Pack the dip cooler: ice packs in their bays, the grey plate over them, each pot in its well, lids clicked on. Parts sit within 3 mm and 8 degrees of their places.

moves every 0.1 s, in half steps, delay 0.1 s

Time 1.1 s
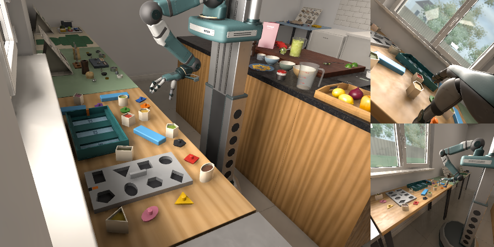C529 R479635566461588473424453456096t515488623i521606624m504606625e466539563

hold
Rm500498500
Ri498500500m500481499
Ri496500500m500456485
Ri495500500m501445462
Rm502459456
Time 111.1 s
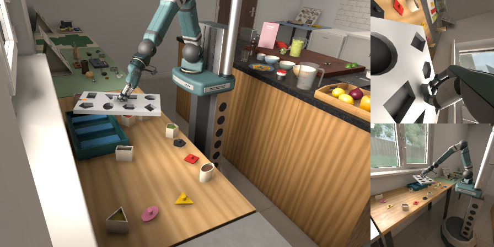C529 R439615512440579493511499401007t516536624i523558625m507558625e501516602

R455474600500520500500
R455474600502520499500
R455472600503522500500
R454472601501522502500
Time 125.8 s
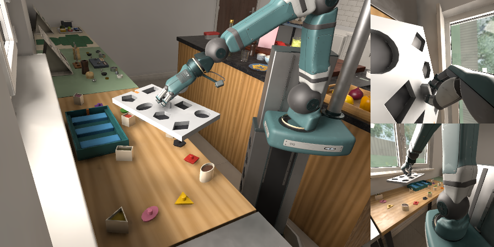C529 R487595458454579540434501425007t515536624i525558626m506558625e606511476

B519499463
R500498500 B513499475
B507499486
R502498499
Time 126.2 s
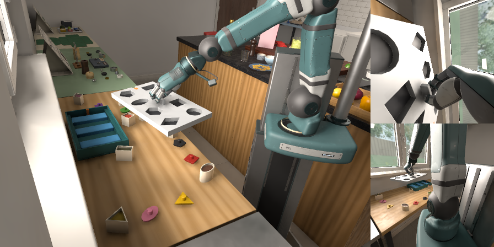C529 R483595464459579545427501432007t515536624i525558626m506558625e603511469

hold
hold
hold
hold
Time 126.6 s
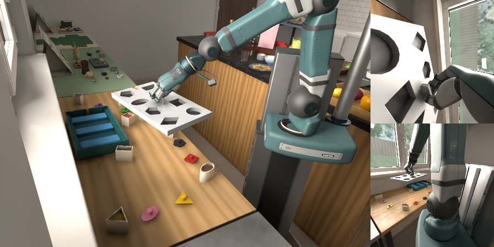C529 R483595464459579545427500432007t515536624i525558626m506558625e602511468

R486506508500502500500 B500500500
R466516518500504500500
R443528531500508500500
R427536540500510500500
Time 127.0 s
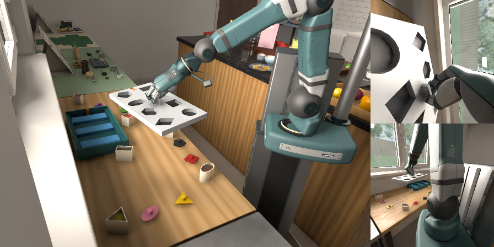C529 R478597467460579546426501433007t515536624i525558626m506558625e598511468

R420538546501510502500
R418538547501508502500
R418540547501508502500
R418540547501508502500
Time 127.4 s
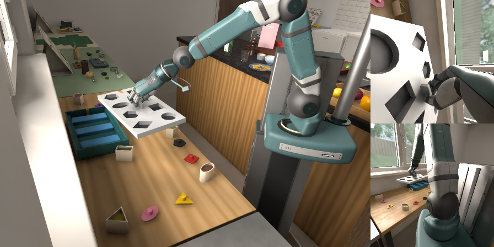C529 R461606476463579548421501438007t515536624i525558626m506558625e580517469

R416540549501508502500
R416540549500508503500
R418540547500506503500
R418540547501506502500t500515495i498492497
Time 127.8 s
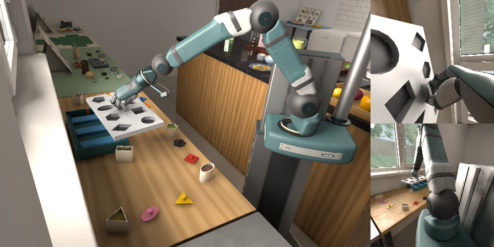C529 R443615487466579551418501443007t515536624i525558626m506558625e562527473

R417540546501506502500
R417540546502506503500
R417540546
R418538545500504503500
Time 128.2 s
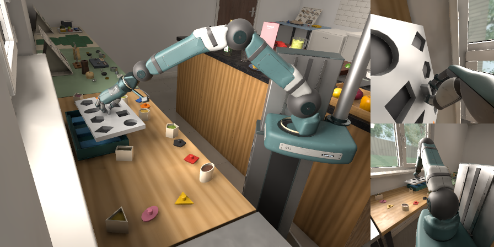C529 R426624498468579552415501447007t515536624i524557625m506557625e547542477

R427538540500506503500
R443536534
R460532523
R474526512
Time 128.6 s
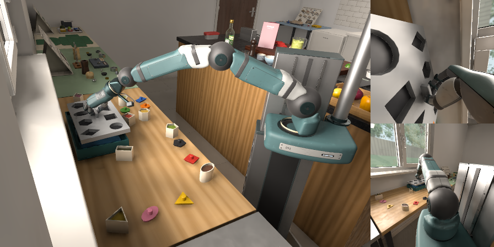C529 R412633506469579553414501450007t515536624i524557625m506557625e535561481

R486514505501500502500
hold
hold
hold
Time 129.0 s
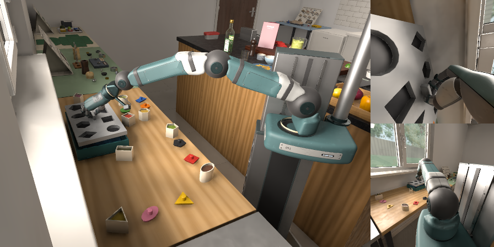C529 R409636507469578554414501450007t515536624i524557625m506557625e533569482

hold
hold
hold
hold
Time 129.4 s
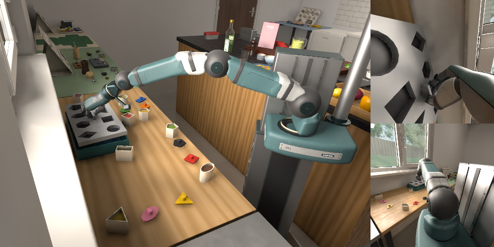C529 R409636507469578554414500450007t515536624i524557625m506557625e533568482

hold
R503498500
hold
hold
